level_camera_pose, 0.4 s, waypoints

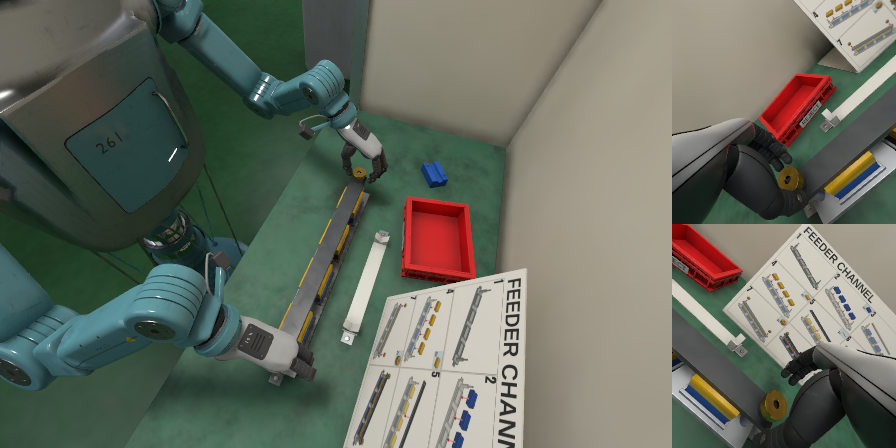R -77 537 96, 0 100 0, 94 0 -34, 76, tips 15 2 124, 22 94 125, 4 92 125. L 74 538 506, 0 100 1, -94 0 34, 38, tips 16 -21 124, 22 -73 126, 4 -74 126. Base. Camera 634, 2 83 56, 100 -3 0
R481634274500600500594500466076t500500500i500500500m500500500 L519634376500600501406500534038t500500500i500500500m500500500 B500500500

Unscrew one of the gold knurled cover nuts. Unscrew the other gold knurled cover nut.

R483634273500600500593500465080t500498500i500501500m500502500 L522634375500600499406500535085t499528499i500479500m500479500
